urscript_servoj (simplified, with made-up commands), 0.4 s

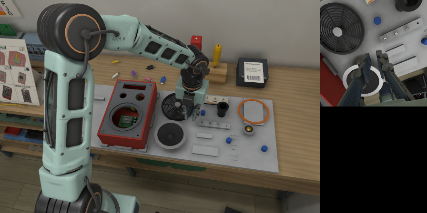R joints 2 35 -34 109 27 45 -40, 436 -225 99, -1 0 -100, -19 -98 0, 17. Torso joints 397. Base. Camera -47 -259 862, 55 17 -82, 17 -98 -9
servoj([0.0436, 0.6171, -0.5864, 1.8961, 0.4696, 0.7810, -0.6970])
rq_move(224)
set_torso([0.397])
set_base([0.000, 0.000, 0.0000])

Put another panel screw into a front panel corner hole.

servoj([0.1611, 0.7306, -0.5386, 1.7844, 0.5093, 0.7699, -0.7680])
set_base([0.000, 0.000, 0.0001])
